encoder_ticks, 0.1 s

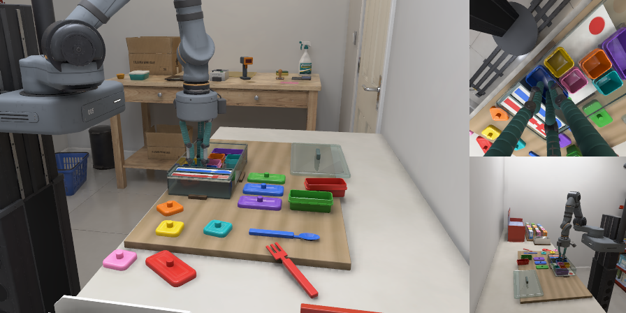R joints 39 -80 36 135 0 10 36, 381 79 51, -1 0 -100, -2 100 0, 18. Torso joints 863. Base. Camera 644 -830 409, -17 93 -33, 98 18 0
2492,1132,2460,3586,2043,2164,2456,18,863,0,0,2048

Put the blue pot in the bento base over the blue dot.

2492,1132,2460,3586,2043,2164,2456,8,863,0,0,2048
